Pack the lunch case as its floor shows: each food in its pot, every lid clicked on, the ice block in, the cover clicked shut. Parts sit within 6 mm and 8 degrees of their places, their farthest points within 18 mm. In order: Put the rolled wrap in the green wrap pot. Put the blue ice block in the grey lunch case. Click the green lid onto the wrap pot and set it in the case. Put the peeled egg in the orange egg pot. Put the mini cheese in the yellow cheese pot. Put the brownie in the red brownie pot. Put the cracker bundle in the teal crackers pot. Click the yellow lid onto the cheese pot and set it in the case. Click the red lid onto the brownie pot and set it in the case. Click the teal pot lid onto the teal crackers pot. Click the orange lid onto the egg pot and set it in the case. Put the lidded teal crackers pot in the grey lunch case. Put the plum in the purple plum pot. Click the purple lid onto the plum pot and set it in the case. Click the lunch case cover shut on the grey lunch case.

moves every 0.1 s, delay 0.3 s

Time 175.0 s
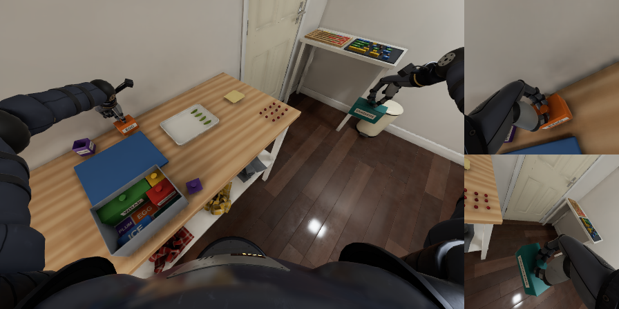C555 R643598385500600499495501600014t515533624i523561625m507563625r490543556l478542551e626558286 L368626388499600501582501443013t515467624i524438626m506440625r490458556l478458551e390553297

L499470500e496480496
L500455499
L501451498
L500455499
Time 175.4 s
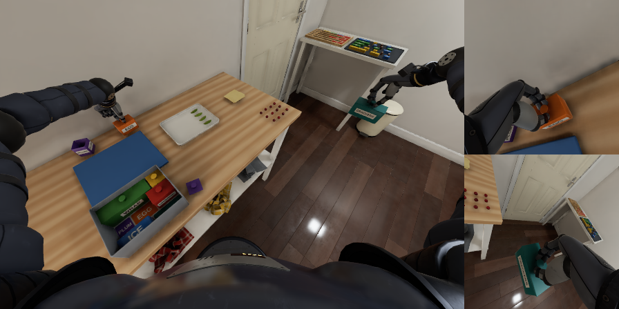C555 R643598385500600499495501600014t515533624i523561625m507563625r490543556l478542551e627558285 L369625387500600500582500443013t515468624i524439626m506441625r490458556l478458551e390551295

L499464500
L499475500
L500487500
hold
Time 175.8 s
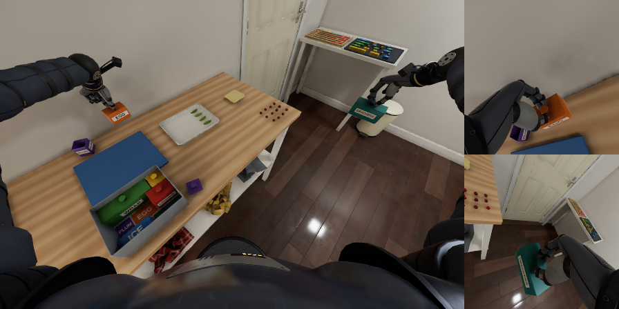C555 R643598385500600499495501600014t515533624i523561625m507563625r490543556l478542551e627558285 L369605387499600501582501443013t515468624i524439626m506441625r490458556l478458551e388542293

hold
hold
B499500499
B495500494
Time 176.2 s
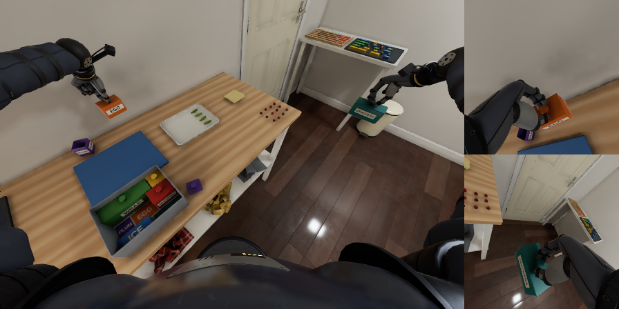C555 R643598385500600499495501600014t515533624i523561625m507563625r490543556l478542551e627558285 L369598387499600500582501443013t515468624i524439626m506441625r490458556l478458551e387539292

L500499499 B486500485
B475501474
R503497495 L502495496 B465501464
L503495496 B456502457
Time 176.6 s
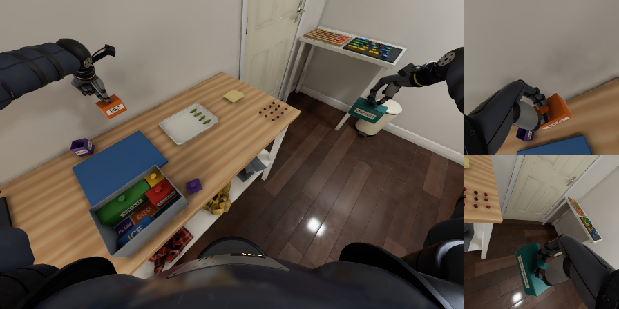C555 R643598385500600499495501600014t515533624i523561625m507563625r490543556l478542551e627558286 L369599386500600500582500443013t515468624i524439626m506441625r490458556l478458551e387539291

R501498496 B449502449
L501499499 B443503443
R499498498 B439503439
B436504436
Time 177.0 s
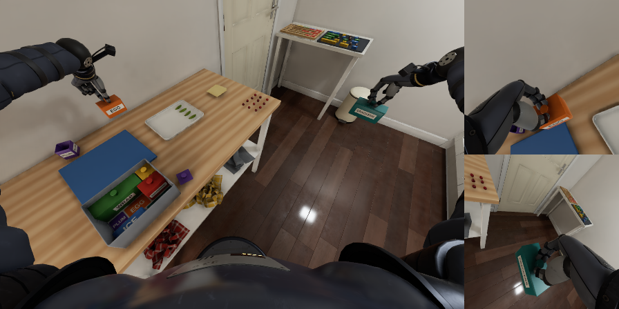C555 R643598385500600499495501600014t515533624i523562625m507563625r490543556l478542551e625558290 L369598387499600500582501443013t515468624i524439626m506441625r490458556l478458551e386539292

R500498498 B434504434
B434504435
B437504438
B441504441
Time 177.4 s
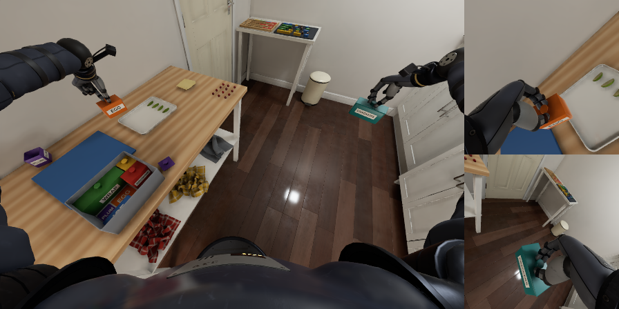C555 R643598384500600499495501600014t515533624i523561625m507563625r490543556l478542551e625558292 L369598387499600500582501443013t515468624i524439626m506441625r490458556l478458551e385539292

B446503447
B452502454
B460502462
L498501501 B470501469
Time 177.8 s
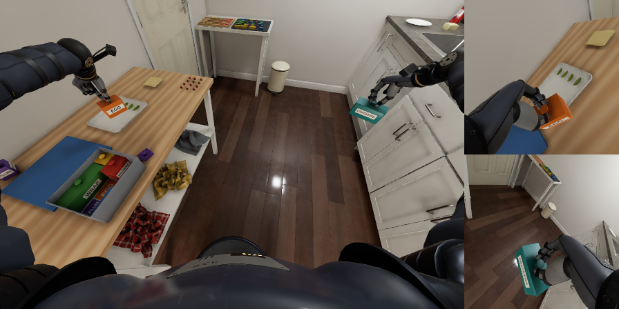C555 R643598385500600499495501600014t515533624i523561625m507563625r490543556l478542551e625558291 L369598387499600501582501443013t515468624i524439626m506441625r490458556l478458551e386539293

R498500502 L498501501 B480501480
R497501504 B490501491
R497501504 L497503502 B492501503
B483500519
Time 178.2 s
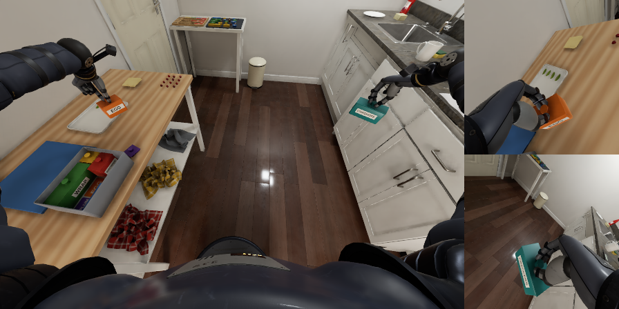C555 R643598385500600500495500600014t515533624i523561625m507563625r490543556l478542551e626558288 L369598387499600501582501443013t515468624i524439626m506441625r490458556l478458551e387539293

B468500538
R498494495 L497495492 B456498554
R497492490 B450498561
L497494487 B452498558
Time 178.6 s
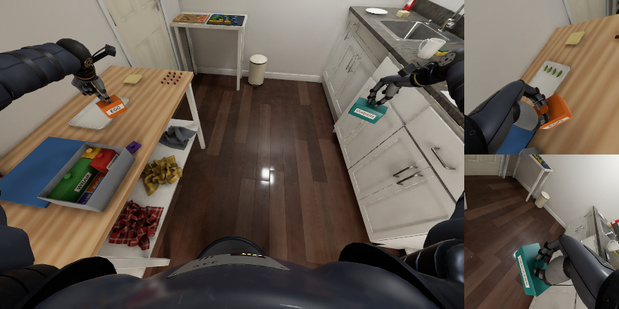C556 R643600384500600498495502600014t515533624i523562625m507563625r490543556l478542551e627558282 L369600386499600499582500443013t515468624i524439626m507441625r490458556l478458551e388539292

R501497494 L501496494501500499500 B460499547
B475499532
R504510511 L507507513 B491500514
R503508508 L504506512
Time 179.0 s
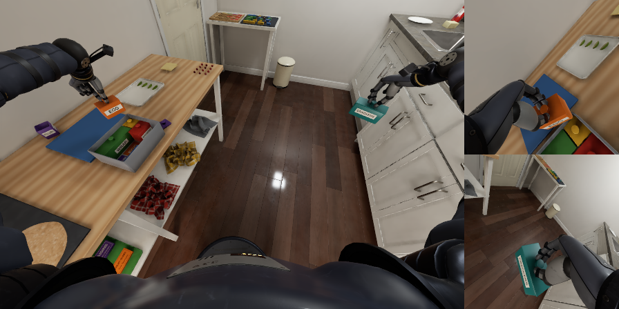C555 R643596385500600500495500600014t515533624i523562625m507563625r490543556l478542551e630558287 L369597386500600501583501444013t515468624i524439626m507441625r490458556l478458551e389539297

L501502504
hold
hold
hold
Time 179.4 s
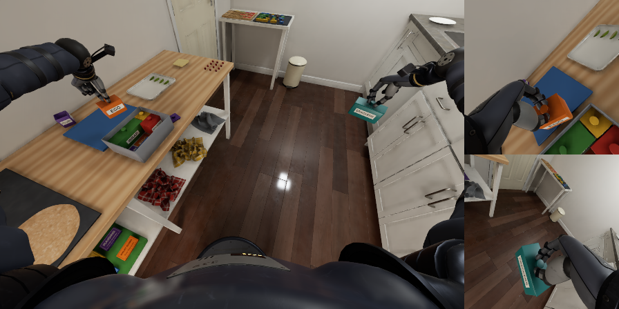C555 R643599384500600498495502600014t515534624i523562625m507563625r490543556l478542551e627558283 L369599386500600500582500443013t515468624i524439626m507441625r490458556l478458551e387539289

hold
hold
hold
hold
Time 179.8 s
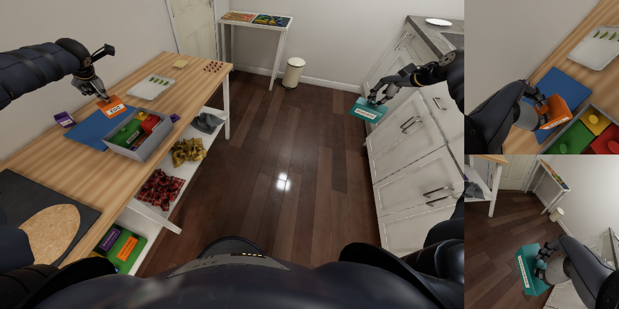C555 R643598385500600499495501600014t515533624i523562625m507563625r490543556l478542551e627558285 L369598387500600501583500444013t515468624i524439626m507441625r490458556l478458551e387539292

L507497492500497500500
L515496487500494500500
L525499479500491500500
L534502471500488500500t500489497r500499500
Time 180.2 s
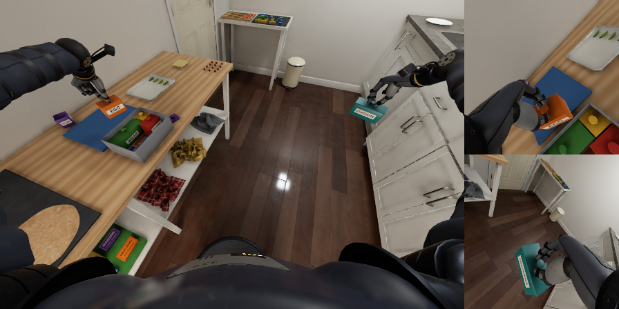C555 R643598385500600499495501600014t515533624i523562625m507563625r490543556l478542551e627558285 L369598386500600501583500444013t515468624i524439626m507441625r490458556l478458551e387539292

L537505468500487500500
Rt502510498i500495499 L536506469500487500500e499493497
L529508475500489500500
L520508483500492500500
